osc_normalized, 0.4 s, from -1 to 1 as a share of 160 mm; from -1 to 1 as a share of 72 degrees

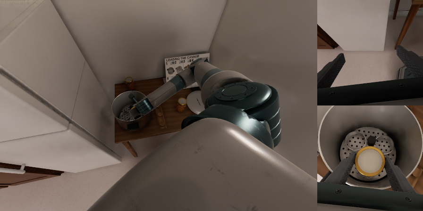R 525 -238 934, 55 -4 -84, -6 -100 1, 72. L 315 374 920, 61 -27 -75, -40 -92 0, 128. Base. Head -44 56. Camera 104 -51 1636, 40 -39 -83, -70 -71 0

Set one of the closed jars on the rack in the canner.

[-0.001, -0.006, -0.133, 0.001, -0.007, 0.001, 0.03, 0.000, 0.000, 0.000, 0.000, 0.000, 0.000, -1.00, 0.000, 0.000, 0.000, 0.000, 0.000]
